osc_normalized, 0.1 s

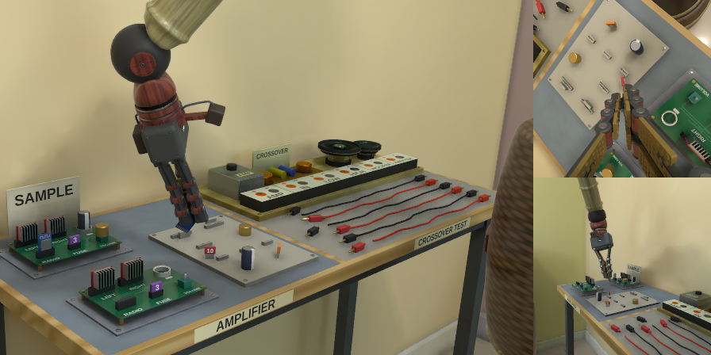R 647 141 98, -13 -36 -93, -40 87 -28, 4. Camera 131 1127 509, 35 -89 -30, -92 -39 6

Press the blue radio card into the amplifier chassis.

[-0.013, 0.078, 0.010, 0.090, -0.099, -0.221, 1.00]
